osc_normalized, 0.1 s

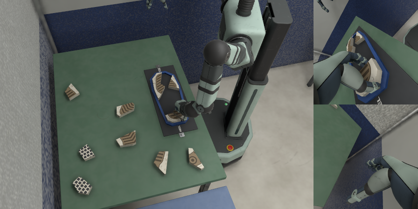R 460 -218 211, -1 0 -100, 100 0 -1, 81, tips 13 -10 103, 18 89 104, 3 90 105, -11 90 102. L 303 355 37, 5 1 -100, -37 93 -1, 51, tips 13 -7 105, 20 -70 105, 5 -71 105, -9 -36 46. Base. Camera 378 1122 1178, 4 -58 -81, -100 -7 0

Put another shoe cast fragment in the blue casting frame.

[0.000, 0.000, 0.000, 0.000, 0.000, 0.000, -1.00, 0.000, 0.000, 0.000, 0.000, 0.000, 0.000, 0.000, 0.000, 0.000, 0.000, 0.000, 0.000, 0.002, 0.003, -0.011, 0.000, 0.000, 0.000, 0.11, 0.000, 0.000, 0.000, 0.000, 0.000, 0.000, 0.000, 0.000, 0.000, 0.000, 0.000, 0.000, 0.000, 0.000, 0.000]
